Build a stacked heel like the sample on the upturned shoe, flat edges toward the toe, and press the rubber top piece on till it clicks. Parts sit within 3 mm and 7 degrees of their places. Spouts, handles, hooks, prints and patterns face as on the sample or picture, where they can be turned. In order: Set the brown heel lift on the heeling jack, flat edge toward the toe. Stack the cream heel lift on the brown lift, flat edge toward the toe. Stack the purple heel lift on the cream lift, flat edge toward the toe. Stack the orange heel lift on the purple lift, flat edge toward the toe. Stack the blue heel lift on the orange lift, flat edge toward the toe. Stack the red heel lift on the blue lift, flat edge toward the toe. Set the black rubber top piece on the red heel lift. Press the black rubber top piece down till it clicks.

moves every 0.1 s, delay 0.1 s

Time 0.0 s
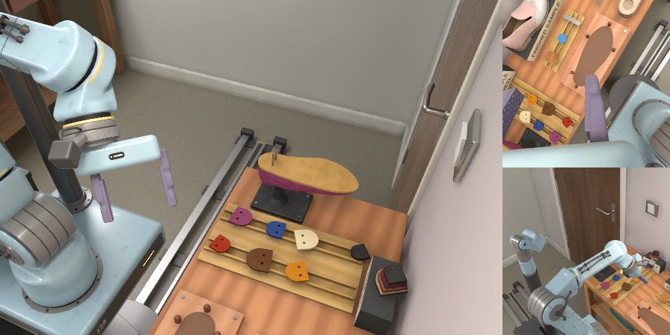C546 R460614333521576439405502470072e370572387

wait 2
B500504500
B500510500
B500517500
B500523500
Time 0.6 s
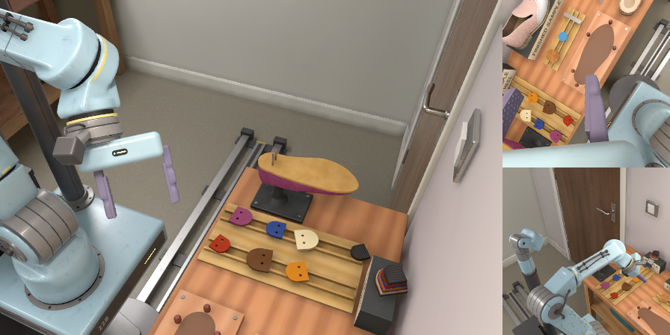C546 R461614335522576439405502469072e371572389

B499529500
B499536500
B500542500
B500546500
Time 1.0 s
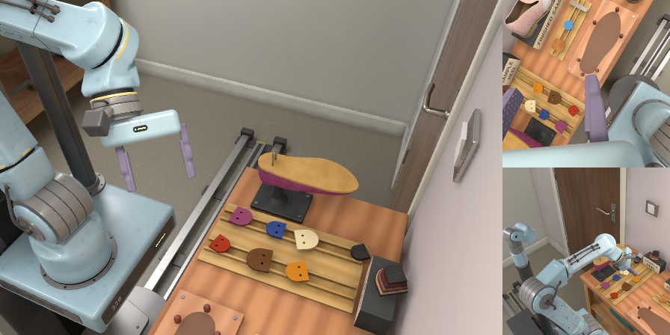C546 R466614348522576439405503469072e375572400

B499551500
B499556500
B500560500
B500564500
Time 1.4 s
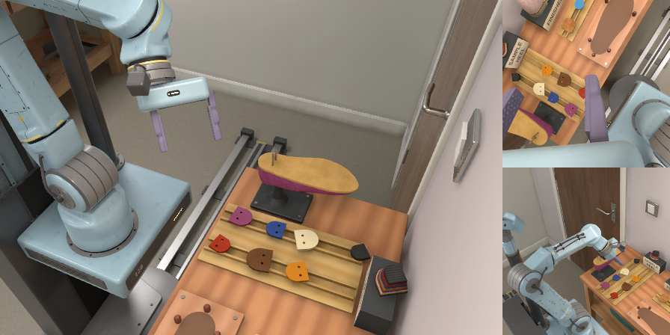C546 R474614369522576439405503469072e383572420

B499566500
B499567500
B499568500
B499570500
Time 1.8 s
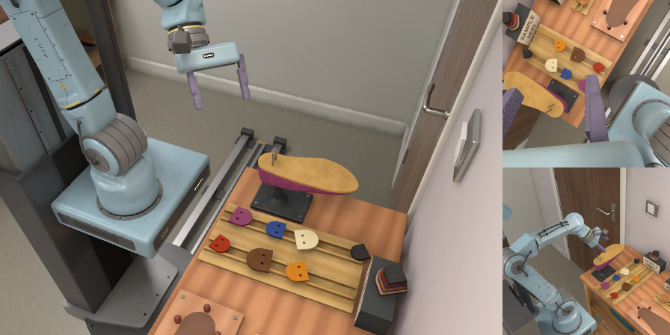C546 R485614396522576439405503469072e394572446

B499571500
B499570500
B500569500
B500568500
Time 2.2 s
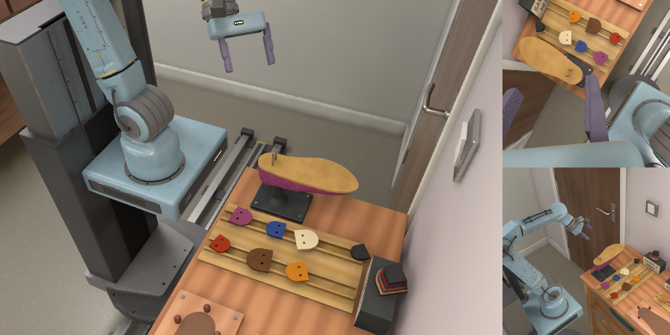C546 R497614424522576439405502469072e406572475

B499567499
B499563500
B499560500
B499556500
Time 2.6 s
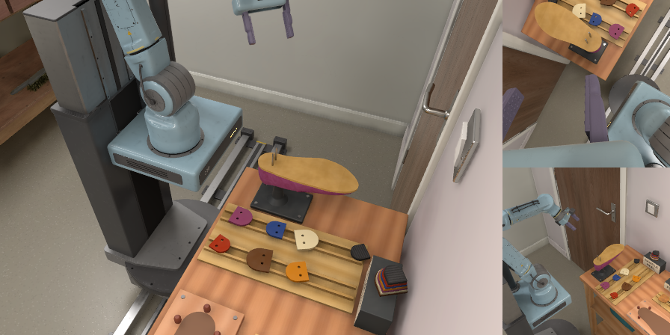C546 R508614450521576439405502470072e417572502

B500552500
B500547500
B499541500
B499536500
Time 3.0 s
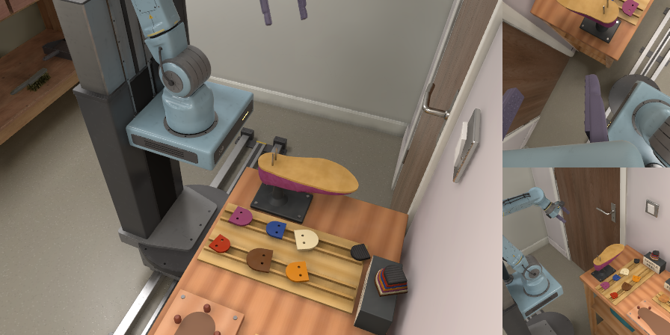C546 R516614471521576439405502470072e425572523

B500530500
B500524500
B499517500
B500510500
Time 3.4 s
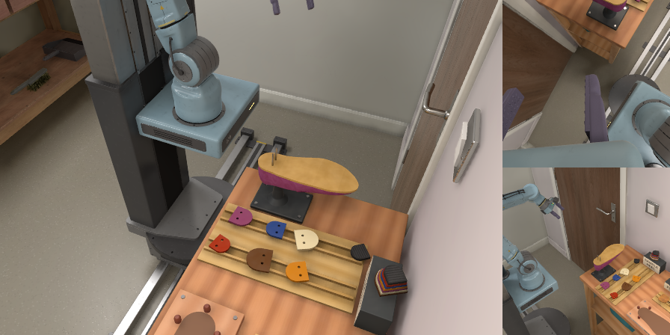C546 R520614482521576439405502470072e430572535

B500505500
hold
hold
hold
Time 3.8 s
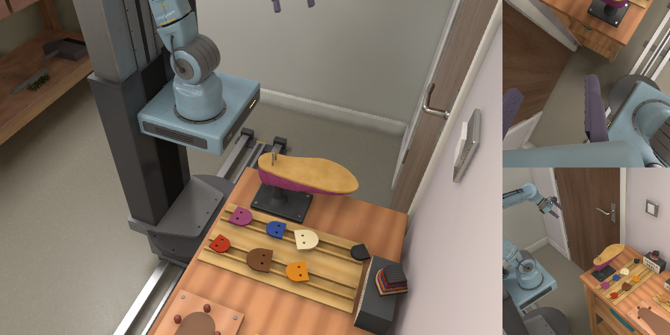C546 R521614484522576439405503470072e431572538

hold
hold
hold
R499500498504504501492
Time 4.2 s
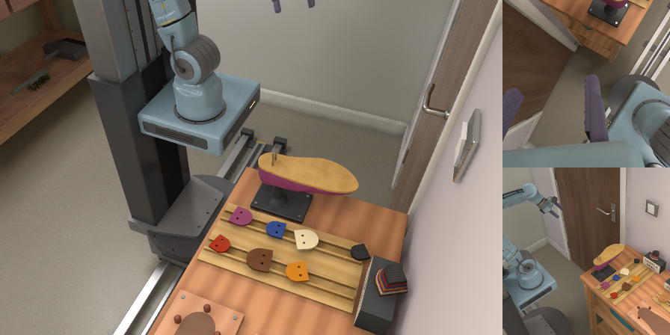C546 R521614484521576439405502470072e431572538

R498500495509509502500
R498501490518516503500
R497500487525524503500
R497500482528533501500
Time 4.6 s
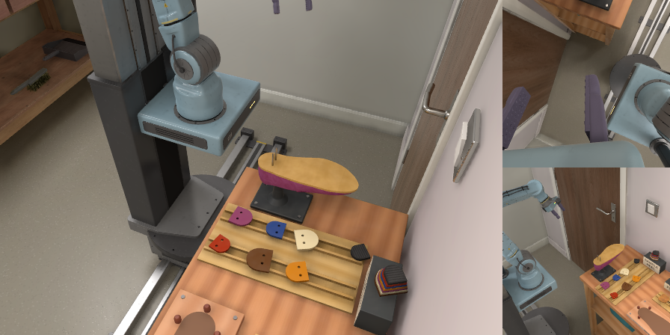C546 R520614481509587452401504487064e437570535

R497500478529541498500
R499500475525545493500
R500500473520549491500
R502500471512551493500
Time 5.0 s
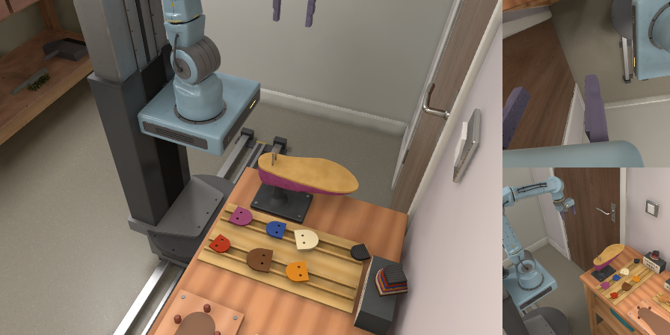C546 R519614471498599489413503549064e453566526

R503500467506552495500
R505500464502553498500
R505500463500554500500
R506500461500554500500
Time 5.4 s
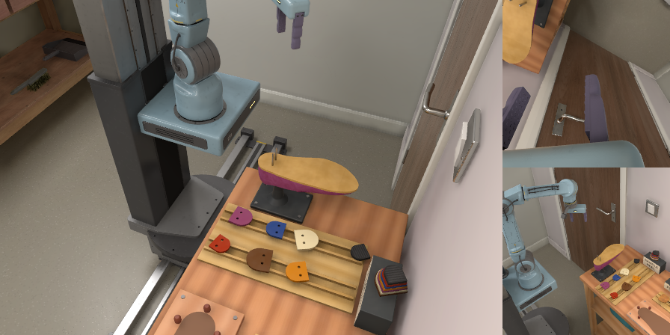C546 R520614456500600499474501597064e463565518

R506500458500555500500
R506501455500554501500
R506503454500554501500
R503509452500554500500
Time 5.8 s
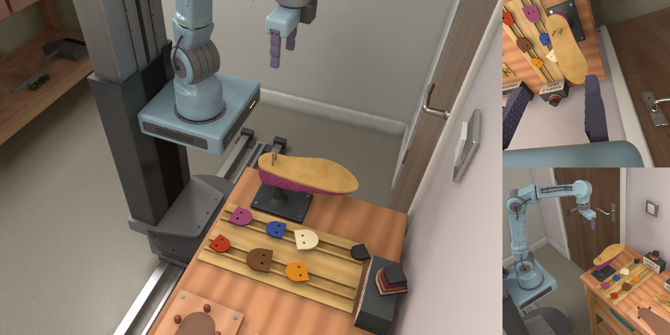C546 R523614438499600499553501585064e474566506

R502517451500553500500
R501527454500548500500
R499534456500547500500
R496538458501544500500
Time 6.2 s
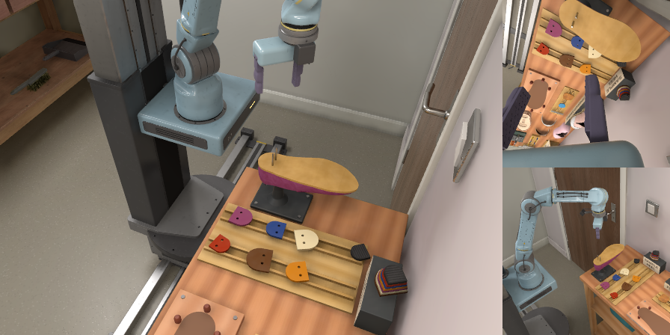C546 R523623417499600500597501524064e484571491

R496538461503540500500
R495539461506540498500
R494539461509540496500
R492538463513540493500
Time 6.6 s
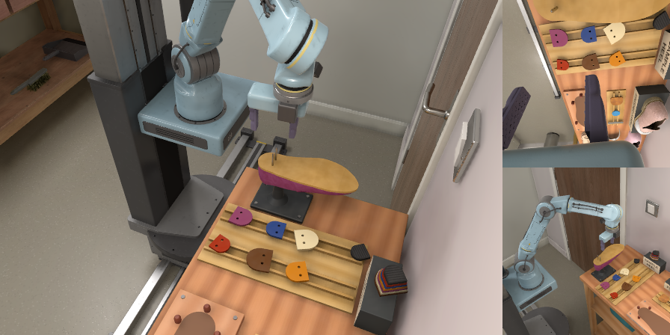C546 R521640400502600507593500463064e493579476

R492538464514539490500
R491539463513539487500
R490539465511539484500
R489540467509538481500
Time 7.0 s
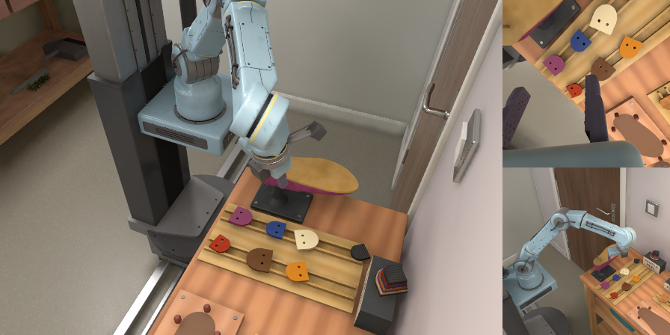C546 R518657384526595518556500417064e495592457

R489541468507537480500
R490544471505535478500
R491546475502531477500
R492543480499525478500
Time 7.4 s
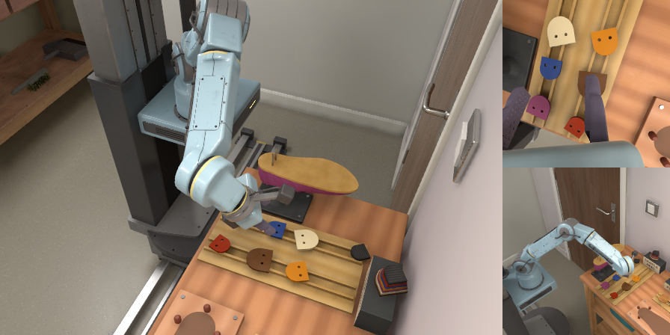C546 R513676371561579504505501400064e489601445

R494539485497520482500
R497529492498512488500
R499518497498505494500
R501508500
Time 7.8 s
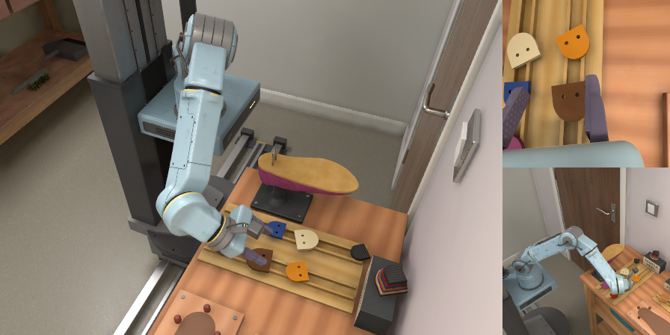C546 R511691365576564485480501402064e483608438

hold
R500499500500500500500
R500499500
R500500500
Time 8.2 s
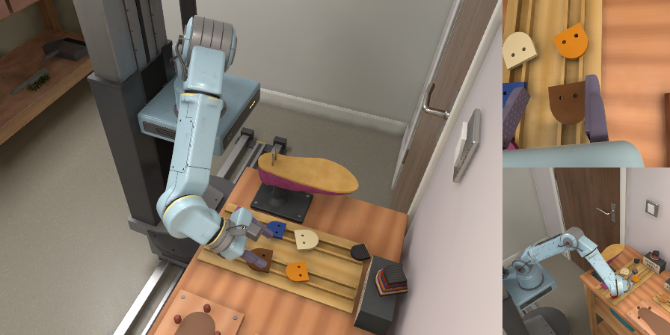C546 R511692365576563484479500402064e483609437

R500502501
R499505502
R498510503
R498514503
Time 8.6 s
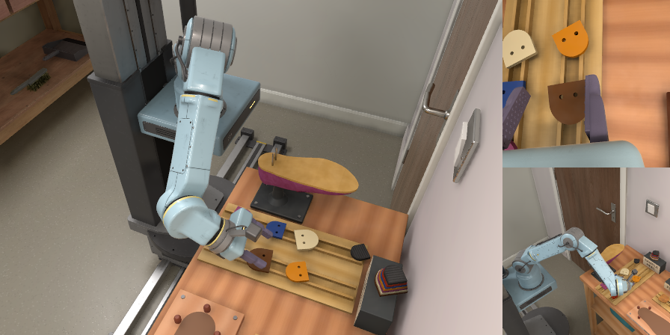C546 R510694366576563484480500402064e483610437

R499517502
R500516500
R500512500
R500507500
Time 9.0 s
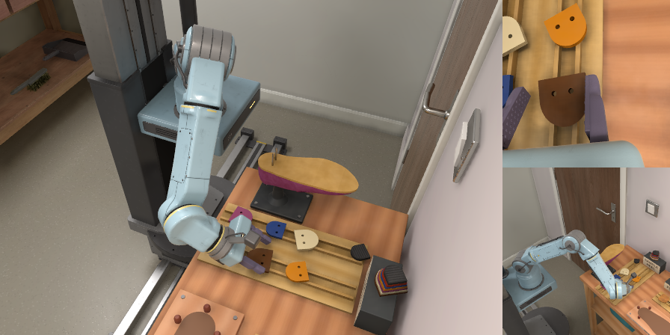C546 R510701366576563484480500402064e482613434

hold
R500501500
R500500500500500500483
hold
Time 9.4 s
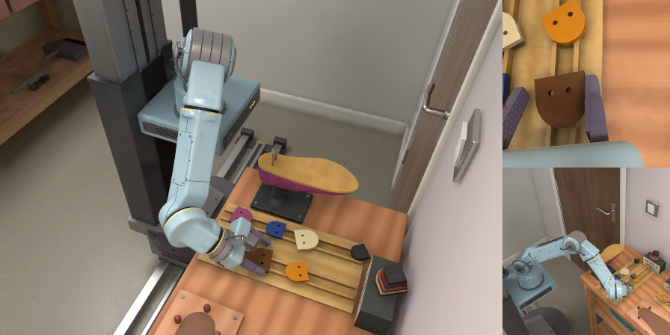C546 R510702366576563484480500402064e482614434

hold
hold
R500499500
R500493500
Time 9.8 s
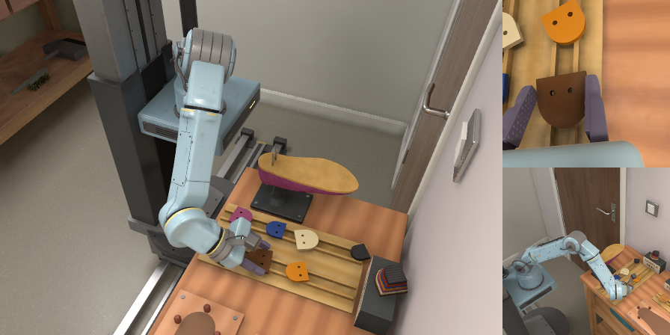C546 R510702366576563484480500402054e482614434

R500485501500500500490
R500473506
R499463511500501500500
R498458520500502500500
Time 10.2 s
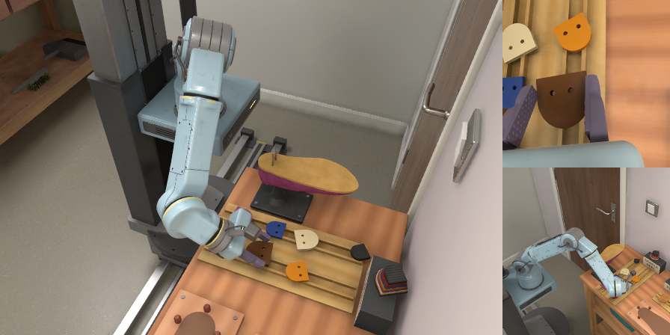C546 R510693368576563484479500402054e482610437

R498459528500503500500
R497461533500503500500
R497463535500504500500
R497465536501504500500
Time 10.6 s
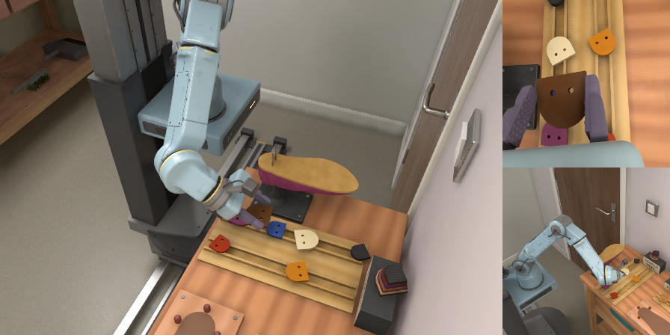C546 R509676380575563480475500403054e482593451

R497466537501504500500
R496470541500504500500
R496476544500504500500
R497485545500505500500
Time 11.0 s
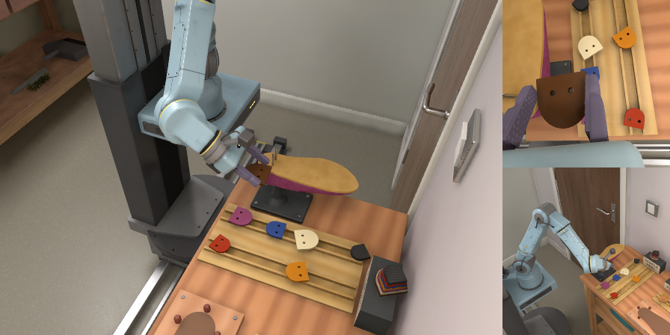C546 R507662397574563475468500405054e479579469

R497493541501505500500
R497498532501503500500
R498500520500502500500
R500501509
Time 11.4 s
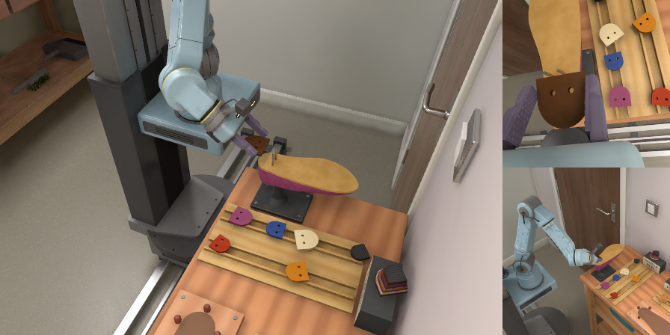C546 R506659413572563471463500407054e475571486

hold
hold
hold
hold
R505500500
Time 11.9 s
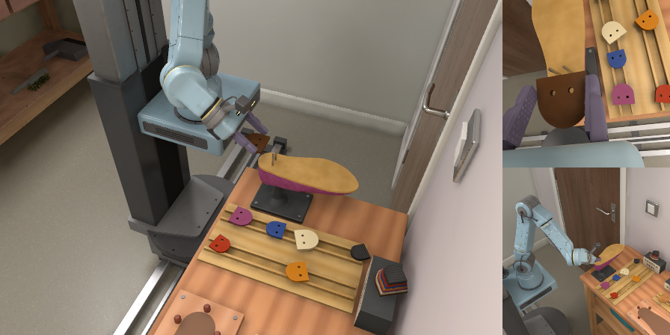C546 R506659414572563471462500407054e474570488

R510501500
R518505499
R522509499
R517509500
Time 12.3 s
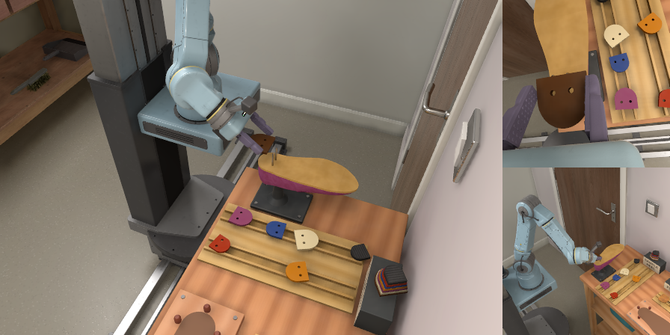C546 R510660414572563471462500407054e476571488

R509506500
hold
R501501500
hold
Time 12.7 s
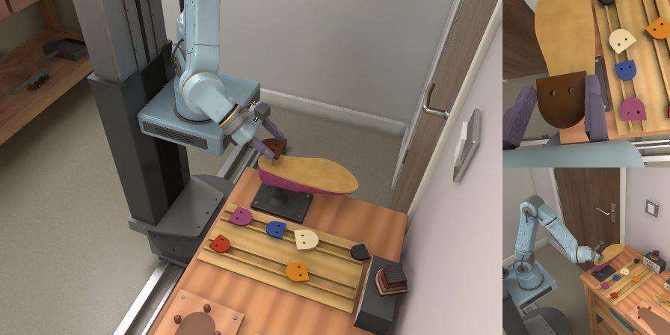C546 R515663414572563471462500407054e478572486

hold
hold
R500501500
R500502499500499500500
R500504499
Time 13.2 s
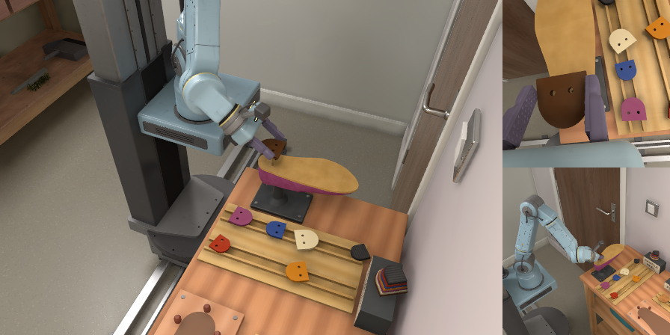C546 R515663414572563471462500407054e478572486

R500505500
R500505501
R500505500
R500505499
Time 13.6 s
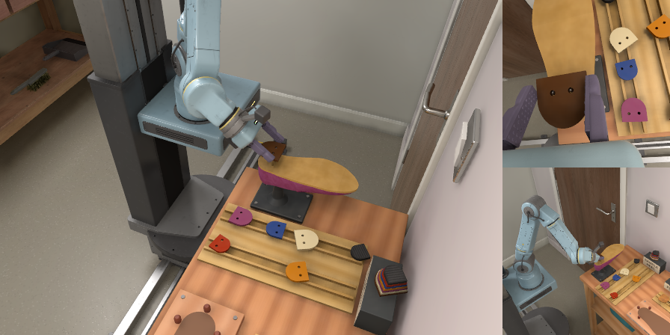C546 R515665414572563471463500407054e479572484

R500505500
R500505500
R500506500
R500506500
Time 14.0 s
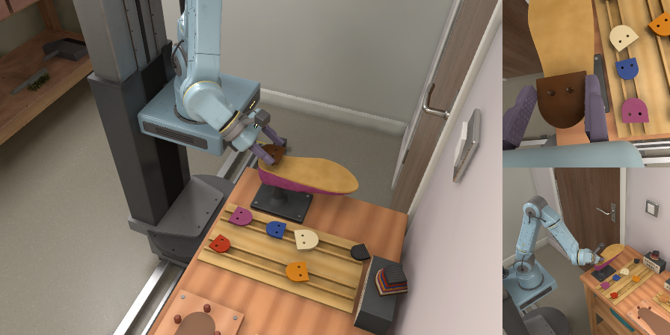C546 R515667414572563471463500407054e480573482

R500505500
R500505500
R500505500
R500506500
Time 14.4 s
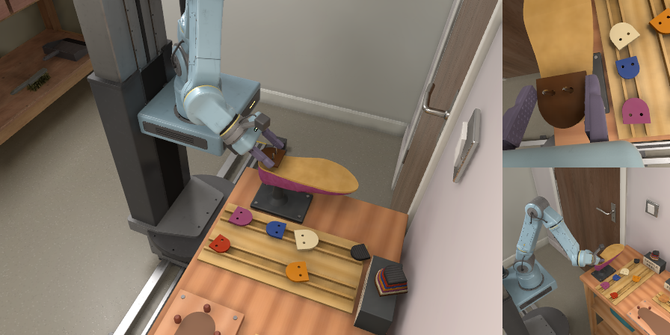C546 R515670414572563471463500407054e480574481

R500505500
R500505500
R500505500
R500506500
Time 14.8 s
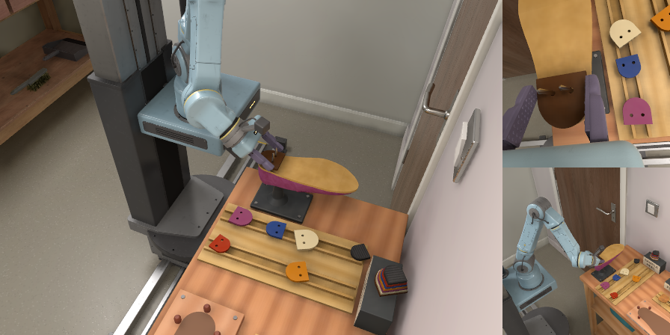C546 R515672414572563471463500407054e481575479

R500505500
hold
R500500500500500500500
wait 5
R500500500500500501510
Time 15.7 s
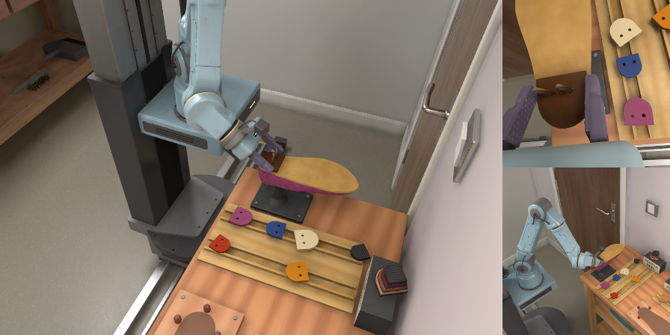C546 R515673414572563471463500407054e482575478

R500500500500500501507
hold
hold
hold
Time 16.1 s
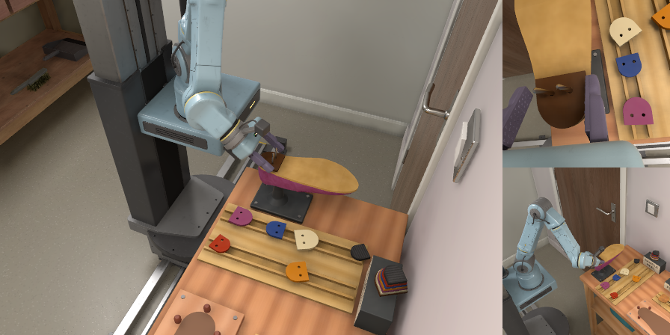C546 R515673414572563471463500407061e482575478

R500495499
R499487498
R499477498
R500470499
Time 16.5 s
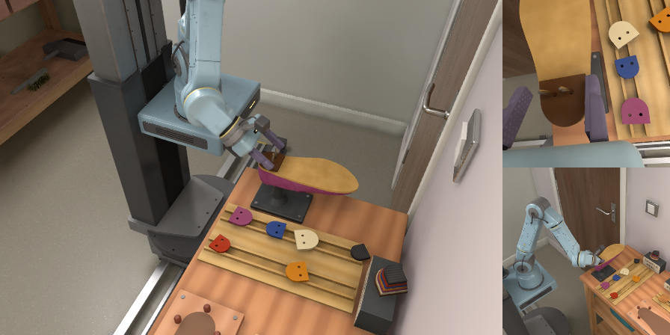C546 R515669413572563471463500407061e481574480

R505474492500497500500
R510486482500493500500
R518496468500488500500
R523499459500484500500
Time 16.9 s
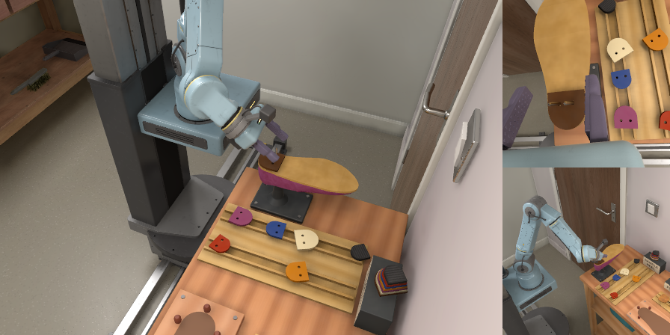C546 R518660408574563476470500405061e479573483

R525501455500482501500
R526501455500482501500
R524504458500484505500
R520510464500486511500
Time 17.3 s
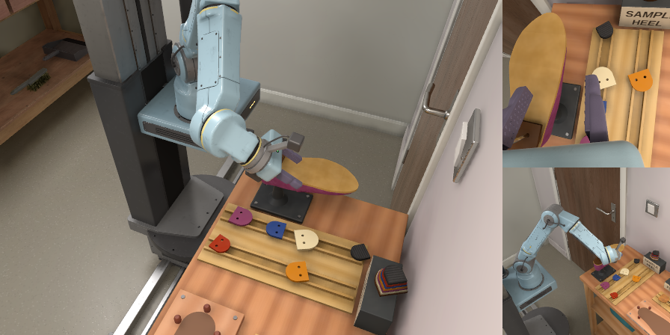C546 R529661389576565497495500400061e486584464

R515521474499490517500
R508535486499495520500
R503544496498498522500
R500551499498500523500
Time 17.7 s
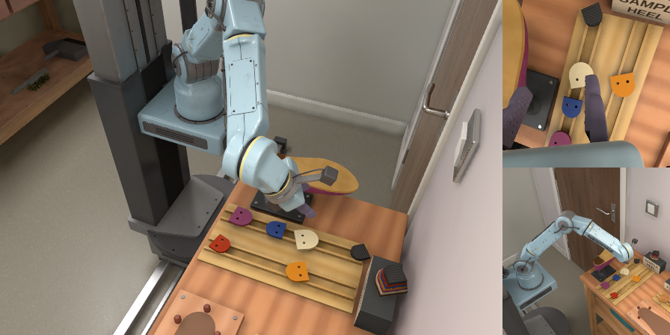C546 R534672379557582505508501400061e496597452

R500552500498500521500
R499547500498500518500
R500536500498500513500
R500522501499501506500
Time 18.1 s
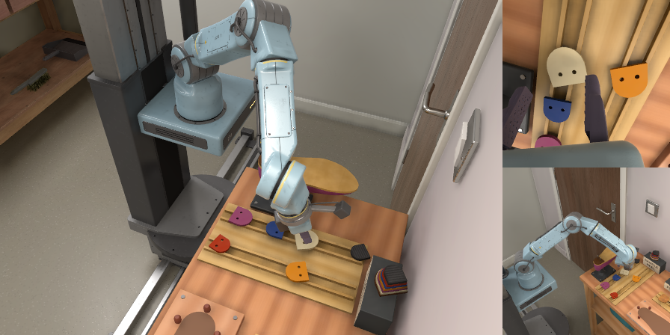C546 R534693379531595503509501400061e509606451

R499511500
R500504500500500501500
hold
R500500500
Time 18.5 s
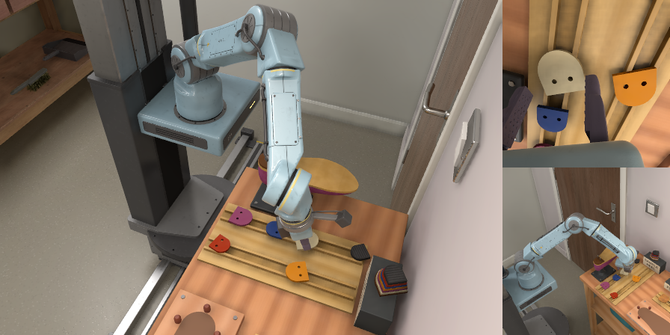C546 R534698379527596502508500400061e512610450

hold
hold
R500502501
R500505502
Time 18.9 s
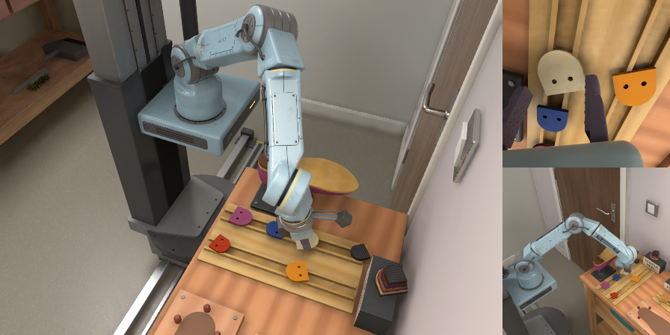C546 R534698379527596502508500400061e512610450

R500509502
R500511501
R500509500
R500506500500500499483
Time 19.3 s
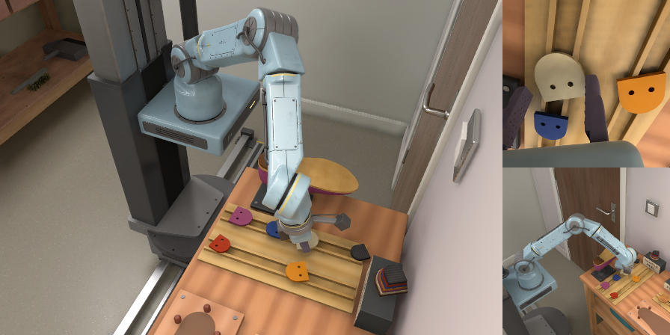C546 R534702380527596502508500400061e513611450

R500503500
R500501500500500500500
hold
R500499500
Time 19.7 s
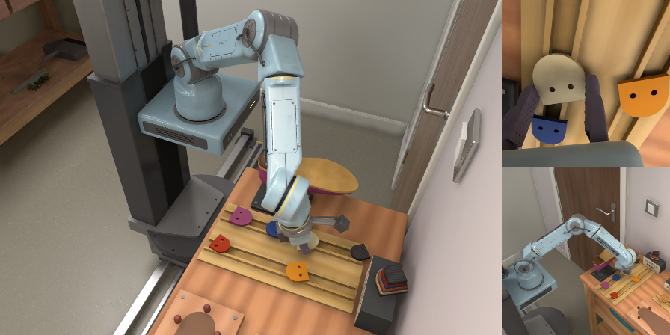C546 R534703380528596502508500400052e513612449

R500494500
R500485500500500500490
R500471500
R500460500
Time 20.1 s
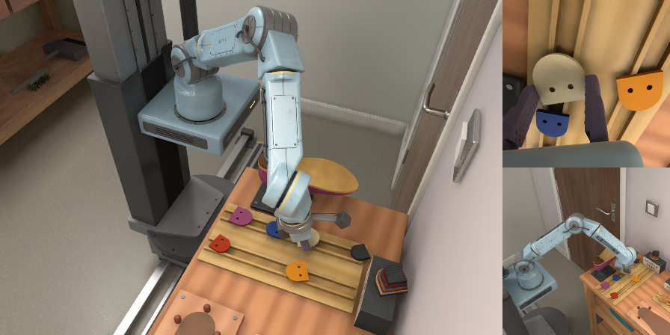C546 R534698380527596503508500400051e513610450

R500452500
R500449501500498500500
R499448503500491500500
R499451506500482500500
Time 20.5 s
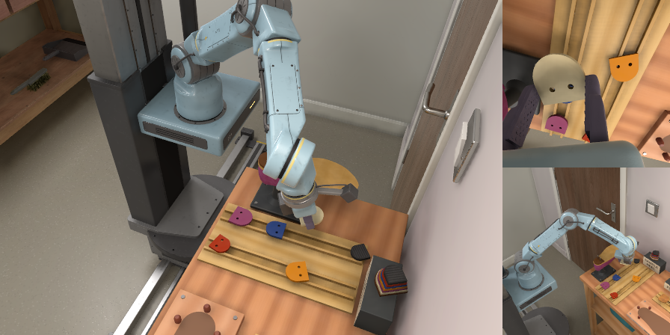C546 R534677380527596503511500401051e509602455

R499457511500470500500
R498465516500461500500
R497478519500456500500
R496489522500453500500
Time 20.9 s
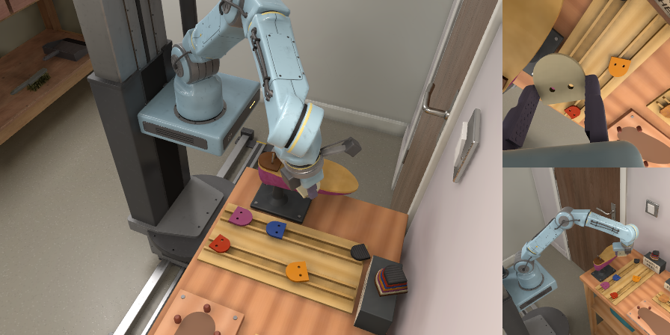C546 R533660386523596515555500417051e503597457

R495497523500452500500
R493500525500451500500
R491501525500451500500
R489500526500451500500
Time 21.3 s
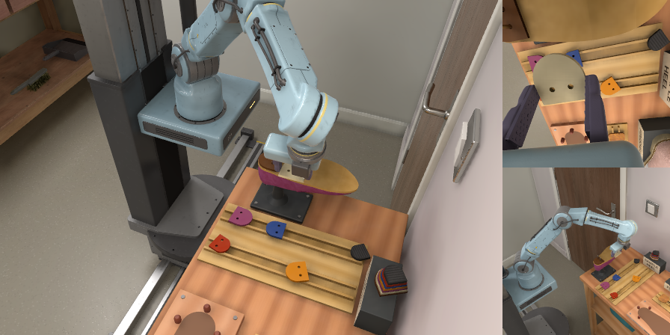C546 R530658396507596526597500474051e499594458

R487500525500452500500
R486500525500452500500
R484500524500452500500
R482500524500452500500
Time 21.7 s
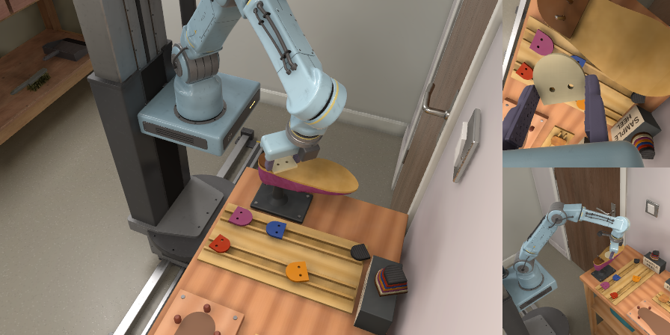C546 R525658407488596524589500545051e496588464

R482502520500457500500
R484505517500462500500
R489508512500472500500
R493509507500482500500
